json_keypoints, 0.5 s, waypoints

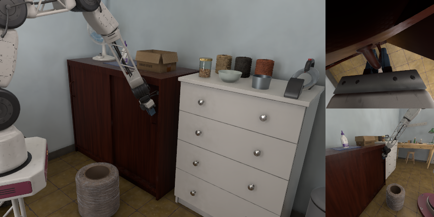R 794 443 664, 47 9 -88, 24 -97 2, 12. Camera 267 -981 1212, 37 87 -32, 92 -38 3
{"arm": {"points": [738.6, 431.3, 770.0, 790.6, 458.1, 664.1, 798.2, 427.2, 664.8]}}

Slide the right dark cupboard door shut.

{"arm": {"points": [739.6, 420.5, 770.2, 787.9, 464.3, 664.5, 801.9, 402.1, 664.4]}}
